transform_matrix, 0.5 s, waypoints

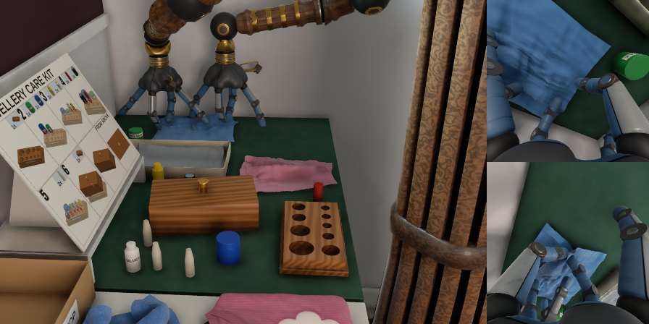R 721 70 44, 0 0 -100, -59 81 0, 0, tips 0 -12 174, 115 0 177, 0 8 173, -116 0 177. L 848 226 28, -2 1 -100, -62 79 2, 43, tips 0 32 179, 146 0 157, 0 -31 179, -145 0 158. Base. Camera -606 883 652, 75 -49 -44, -55 -83 -1
right matrix: -0.805 -0.593 -0.003 0.721 -0.593 0.805 0.002 0.070 0.001 0.004 -1.000 0.044; gripper: 0.000; thumb: 0.000 -0.012 0.174; index: 0.115 0.000 0.177; middle: 0.000 0.008 0.173; ring: -0.116 0.000 0.177
left matrix: -0.786 -0.618 -0.017 0.848 -0.618 0.786 0.011 0.226 0.007 0.019 -1.000 0.028; gripper: 0.043; thumb: 0.000 0.032 0.179; index: 0.146 0.000 0.157; middle: 0.000 -0.031 0.179; ring: -0.145 0.000 0.158
base: 0.000 0.000 0.000

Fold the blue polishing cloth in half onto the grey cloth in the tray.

right matrix: -0.837 -0.546 0.003 0.722 -0.546 0.837 0.001 0.070 -0.004 -0.001 -1.000 0.046; thumb: 0.000 -0.003 0.169; middle: 0.000 -0.006 0.164
left matrix: -0.738 -0.675 -0.010 0.849 -0.675 0.738 0.015 0.227 -0.003 0.018 -1.000 0.028; gripper: 0.086; thumb: 0.000 0.053 0.179; index: 0.146 0.000 0.158; middle: 0.000 -0.053 0.179; ring: -0.146 0.000 0.158
base: 0.000 0.000 -0.001
